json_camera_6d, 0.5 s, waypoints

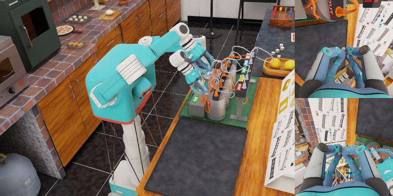R 276 -128 1334, 65 74 18, -14 -11 98, 5, tips 0 -14 121, 5 0 117, 0 4 116, -14 0 122. L 291 -37 1509, 64 75 14, 75 -66 5, 5, tips 0 13 121, 4 0 116, 0 -6 117, -16 0 122. Base. Camera 1138, -11 -80 -59
{"right": {"position": [0.276, -0.128, 1.334], "rotation": [-0.748, 0.663, -0.032, -0.143, -0.115, 0.983], "gripper": 0.005, "thumb": [0.000, -0.014, 0.121], "index": [0.005, 0.000, 0.117], "middle": [0.000, 0.004, 0.116], "ring": [-0.014, 0.000, 0.122]}, "left": {"position": [0.291, -0.037, 1.509], "rotation": [-0.132, -0.070, 0.989, 0.753, -0.655, 0.054], "gripper": 0.005, "thumb": [0.000, 0.013, 0.121], "index": [0.004, 0.000, 0.116], "middle": [0.000, -0.006, 0.117], "ring": [-0.016, 0.000, 0.122]}, "base": [0.000, 0.000, 0.000]}

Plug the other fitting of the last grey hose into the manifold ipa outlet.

{"right": {"position": [0.358, -0.047, 1.393], "rotation": [-0.797, 0.595, 0.099, 0.012, -0.147, 0.989], "gripper": 0.000, "thumb": [0.001, 0.010, 0.104], "index": [-0.016, 0.000, 0.100], "middle": [0.000, -0.016, 0.099], "ring": [0.016, -0.006, 0.098]}, "left": {"position": [0.367, -0.124, 1.553], "rotation": [-0.159, -0.115, 0.981, 0.757, -0.652, 0.047], "gripper": 0.000, "thumb": [0.000, -0.008, 0.107], "index": [-0.016, 0.000, 0.099], "middle": [0.000, 0.016, 0.099], "ring": [0.017, -0.001, 0.095]}, "base": [0.000, 0.000, -0.001]}
